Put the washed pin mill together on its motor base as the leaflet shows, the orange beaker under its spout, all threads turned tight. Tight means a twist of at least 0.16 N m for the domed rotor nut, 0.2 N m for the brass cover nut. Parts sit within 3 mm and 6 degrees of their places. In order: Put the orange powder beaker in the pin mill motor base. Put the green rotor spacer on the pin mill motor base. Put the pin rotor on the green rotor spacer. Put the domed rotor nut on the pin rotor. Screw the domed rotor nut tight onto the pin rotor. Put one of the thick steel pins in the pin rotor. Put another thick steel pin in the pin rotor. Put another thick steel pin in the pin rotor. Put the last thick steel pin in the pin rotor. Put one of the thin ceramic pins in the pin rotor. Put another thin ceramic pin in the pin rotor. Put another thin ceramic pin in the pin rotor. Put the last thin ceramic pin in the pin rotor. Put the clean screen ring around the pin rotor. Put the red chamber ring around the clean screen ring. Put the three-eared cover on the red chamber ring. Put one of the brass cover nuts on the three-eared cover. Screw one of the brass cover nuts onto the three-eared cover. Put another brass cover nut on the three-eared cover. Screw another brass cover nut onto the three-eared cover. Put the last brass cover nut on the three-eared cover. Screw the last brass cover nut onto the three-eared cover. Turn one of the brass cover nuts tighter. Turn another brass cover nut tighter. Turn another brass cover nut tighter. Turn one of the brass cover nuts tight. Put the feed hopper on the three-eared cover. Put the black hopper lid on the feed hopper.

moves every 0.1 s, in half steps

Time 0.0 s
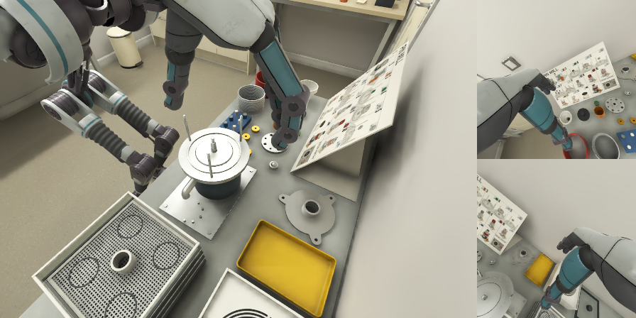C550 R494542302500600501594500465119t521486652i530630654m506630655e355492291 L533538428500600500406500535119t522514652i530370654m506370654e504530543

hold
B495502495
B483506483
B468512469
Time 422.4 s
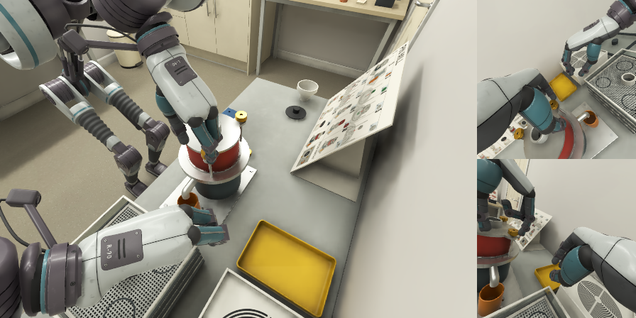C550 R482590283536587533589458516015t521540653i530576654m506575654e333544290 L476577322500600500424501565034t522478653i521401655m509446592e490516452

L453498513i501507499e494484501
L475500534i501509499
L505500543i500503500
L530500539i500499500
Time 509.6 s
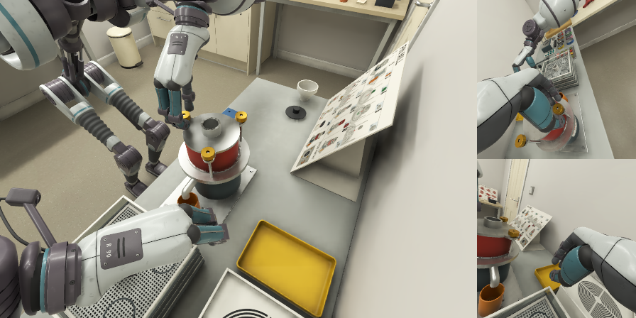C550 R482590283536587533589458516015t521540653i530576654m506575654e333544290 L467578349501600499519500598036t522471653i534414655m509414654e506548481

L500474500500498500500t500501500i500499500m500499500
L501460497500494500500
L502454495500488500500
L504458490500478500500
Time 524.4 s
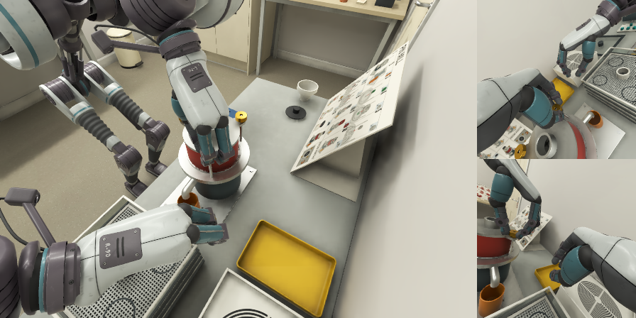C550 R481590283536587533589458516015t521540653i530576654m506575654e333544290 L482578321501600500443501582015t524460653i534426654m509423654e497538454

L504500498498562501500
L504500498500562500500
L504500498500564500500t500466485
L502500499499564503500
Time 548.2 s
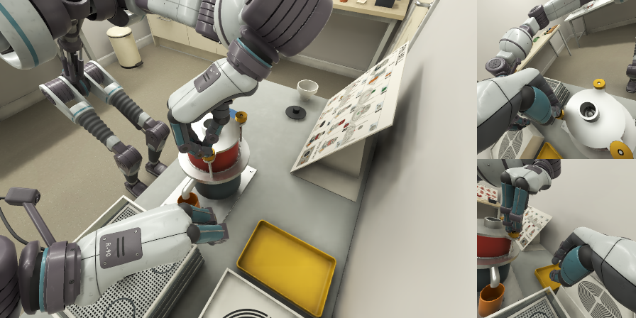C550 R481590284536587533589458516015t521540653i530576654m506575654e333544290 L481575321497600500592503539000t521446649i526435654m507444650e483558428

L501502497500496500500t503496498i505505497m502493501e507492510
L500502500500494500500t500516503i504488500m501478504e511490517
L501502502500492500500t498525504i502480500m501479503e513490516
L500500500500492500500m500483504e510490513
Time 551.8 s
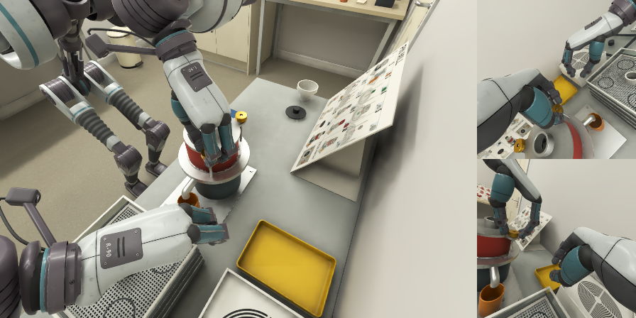C550 R482590283536587533589458516015t521540653i530576654m506575654e333544290 L483578321500600499430501571021t521463654i533422654m509422655e496541451

Li500504500
Li500504500
Li500505500
Lt501490498i500503499m500504499
L498500501500502500500t502478494i498508497m499509497
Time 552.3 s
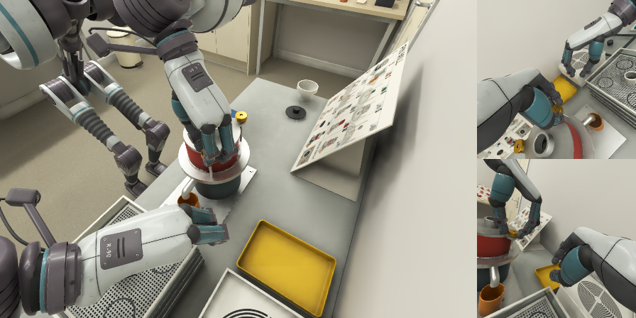C550 R481590283536587533589458516015t521540653i530576654m506575654e333544290 L483578321500600499430501572019t521464653i534426655m509422654e496541451

L498500501500512500500t503472490i498512495m499513494
L500500500500526500500m499512495
L500498500500542500500t502474491i498513495m499513494
L502498499500554500500m500513495
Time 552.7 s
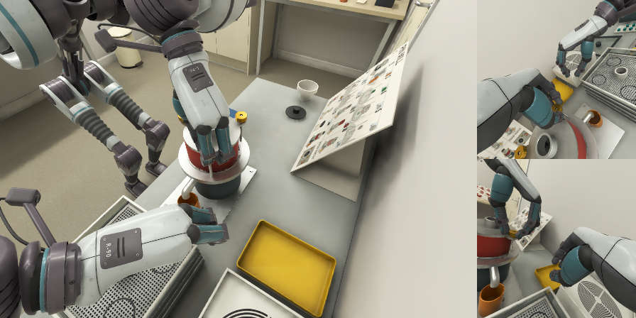C550 R482590283536587533589458516015t521540653i530576654m506575654e333544290 L483579321500600500444500583015t522461653i534426654m508423654e497544453

L502498499500560500500m500513495
L500498500498562501500t503470489i497514495m500514494
L502500499498562501500t503467487i497515494m499516493
L502498499500562500500t504463485i497517493m499518492
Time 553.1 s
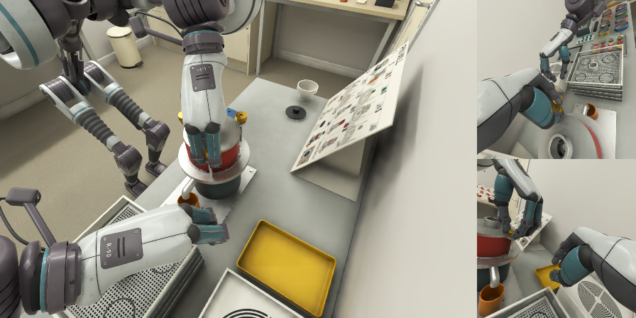C550 R482590283536587533589458516015t521540653i530576654m506575654e333544290 L483578321501600499479501598015t522461653i534426654m509423654e499551457

L502498499500562500500
L501500497501562502500
L501500497501562502500m499517492
L499500498501564502500
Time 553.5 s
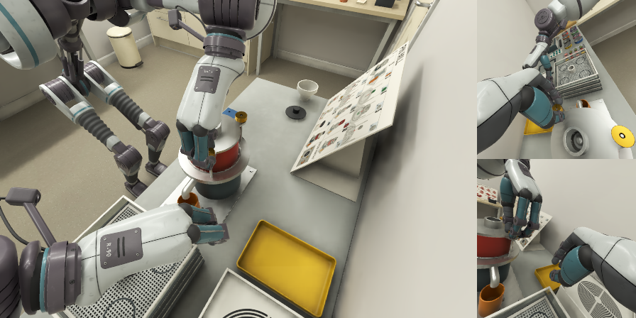C550 R482590283536588533589458516015t521540653i530576654m506575654e333544290 L483578321501600499524500597015t524461653i534426654m509425654e498557453

L500500500500564500500t499463484m499515493
L500500500500564500500
L501500497501562502500t496465485i497516494
L501500497503562501500
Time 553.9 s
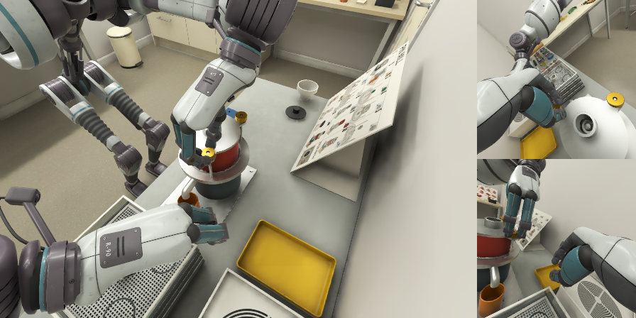C550 R481590284536588533589458516015t521540653i530576654m506575654e333544290 L483578321500600498568501573011t531458652i534428653m508426653e493560443

L499500498502566499500t490467486m500515493
L499500498502564499500
L500500500500500500500t484469486
Lt492468486i497515494
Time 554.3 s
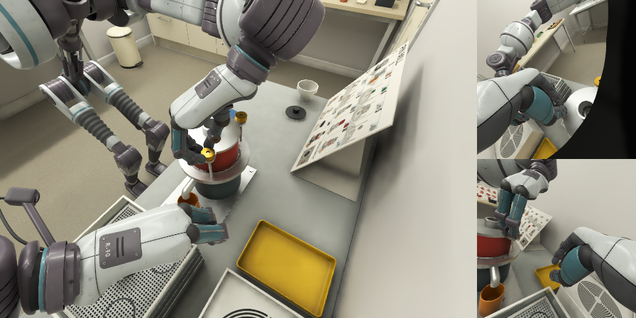C550 R481589283536587533589457516015t521540653i530576654m506575654e333544290 L482578321499600498587502550000t536450650i533433652m509427653e488559435

Lt491473487i498512495m499516493
hold
Lt492477489i497513495
L502502499500500500500t491477490
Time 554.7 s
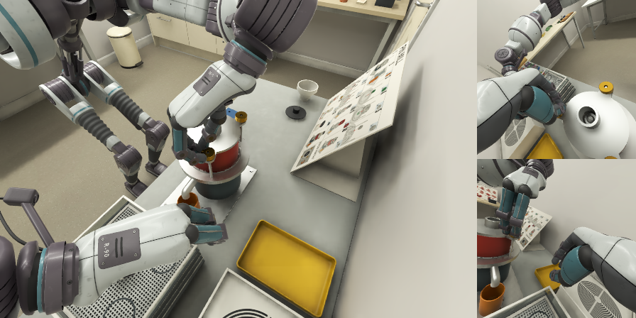C550 R481590283536587533589458516015t521540653i530576654m506575654e333544290 L482577321499600498584502555000t536446649i534432653m509428653e489559436

Lt491476489i497515494m499516492
hold
Lt492476488i497516494
Lm499515493
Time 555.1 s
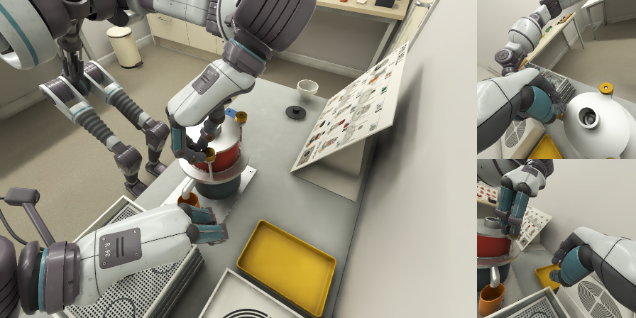C550 R481590283536587533589458516015t521540653i530576654m506575654e333544290 L481577321499600497584503554000t535445649i533432653m509430653e489560436

L502502499500500500500t492475488
Lm499515493
Lt492476488i498515494
Lt491481490i498512495m499510495
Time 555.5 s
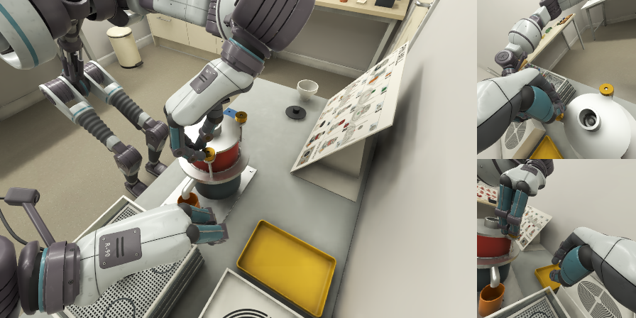C550 R481590283536587533589458516015t521540653i530576654m506575654e333544290 L480577321498600497584503554000t535445650i532432654m509433652e489560436

Lt495486493i498510496m499508496
L512508502502496499500t494491495i499506498m499505498
L518510501504492498500t491507500i501494501m500494501
L522512500504490498500t489524503i501483502m500484502
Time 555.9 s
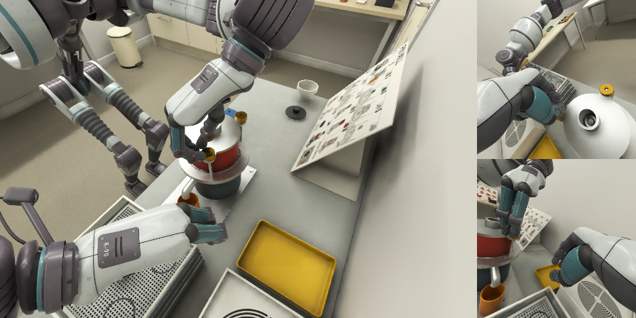C550 R481589284536587533589457516015t521540653i530576654m506575654e333544290 L480577321498600497583503555000t535446649i532430654m509431652e489560437

L517512499503490497500t488528504i501480502m500483502
L512512497501490497500t486528504i501487501m500484502
L503510497502492499500t489516502m500494501
L500500500500494500500t497502500i500500499
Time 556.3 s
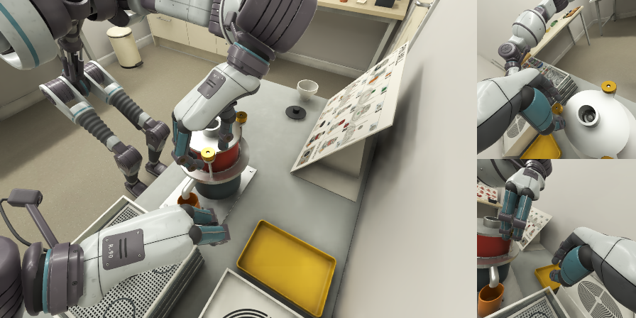C550 R482590283536587533589458516015t521540653i530576654m506575654e333544290 L483579321500600498579501561044t520477653i534412656m509412655e490560438

L498498501500494500500t500497500
L501500502500492500500t502495500m500501500
L500500500500492500500i500501500
L500500500500494500500
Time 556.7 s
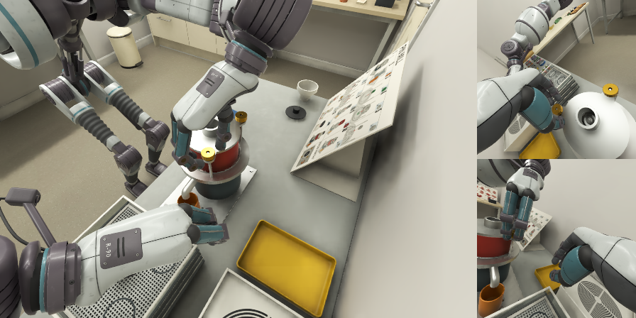C550 R482590283536587533589458516015t521540653i530576654m506575654e333544290 L483578321500600498576501565038t521472653i533413655m509414655e491561440

L500500500500494500500t500499500
Li500501500
hold
hold
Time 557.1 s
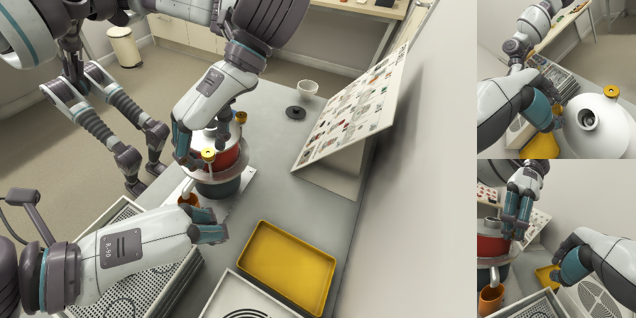C550 R481590283536587533589458516015t521540653i530576654m506575654e333544290 L483578321500600498574501567037t521471653i533414655m509414655e491561440

L500500500501488502500
L502500499503474501500
L503500501503452501500e523496544
L501500502502434499500
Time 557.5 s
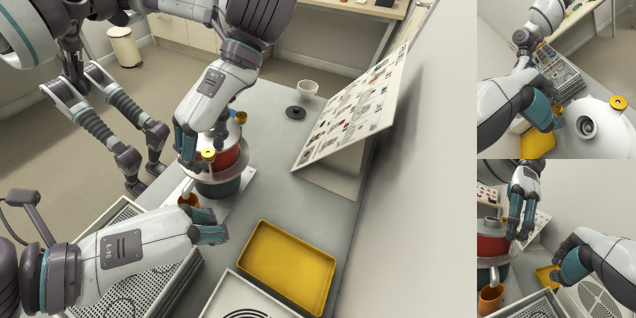C550 R482590283536587533589458516015t521540653i530576654m506575654e333544290 L483579321499600500555500583037t521471653i533414655m509414655e494561444

L499500503500424500500
L498500501498422501500
L498500501498420501500
L497500499499420498500e512464528
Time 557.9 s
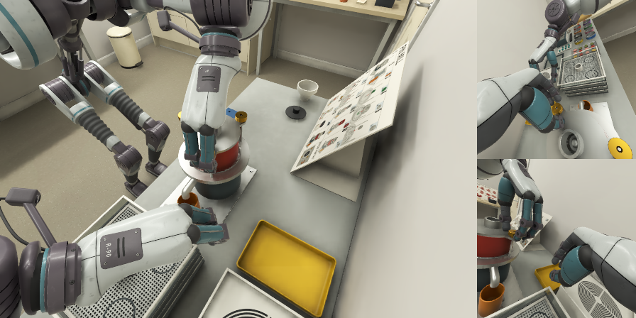C550 R482590283536587533589458516015t521540653i530576654m506575654e333544290 L483579321499600500501500600037t521471653i533414655m509414655e498558455

L497500499499422498500
L497498499499422498500
L499500498500422500500e490464482
L499500498499424498500
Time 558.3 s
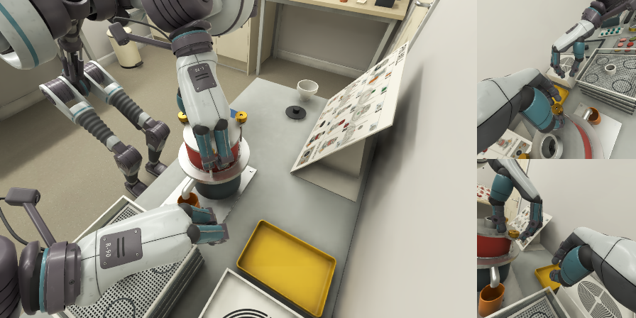C550 R481590283536587533589458516015t521540653i530576654m506575654e333544290 L483579321499600499447500585037t521471653i533414655m509414655e498550454

L499498498499438498500
L497500499501456497500i500503500m500502500
L500500500502478499500t500496501i500506500m500505500
L498500501502496499500i500506500m500505500
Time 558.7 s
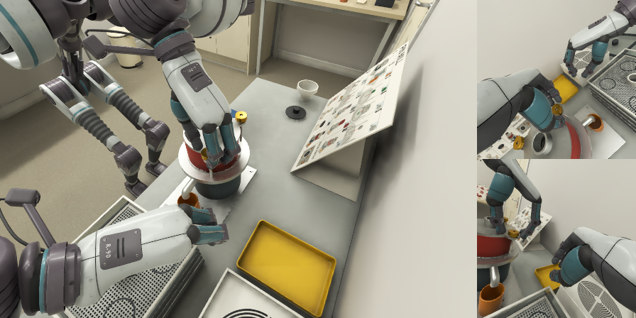C550 R481590283536587533589458516015t521540653i530576654m506575654e333544290 L483579321500600499426500568031t521469653i533418655m509417655e495547449

L501500502502504499500t500496500i500506500m500505500
L500500500500506500500t500494500i500506500m500505500
L500500500500508500500i500506500m500505500
Lt500495500i500506500m500505500
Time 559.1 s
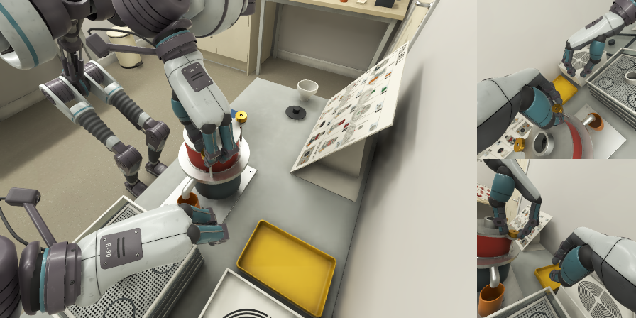C550 R481590283536587533589458516015t521540653i530576654m506575654e333544290 L483578321500600499429500571021t521464654i534424655m509422655e496547449

L500500500500504500500t500499499i500502499m500501499
Lt501485496i499508497m500506497
Lt503471490i498514494m499513494
Lt504462485i497519492m499517492
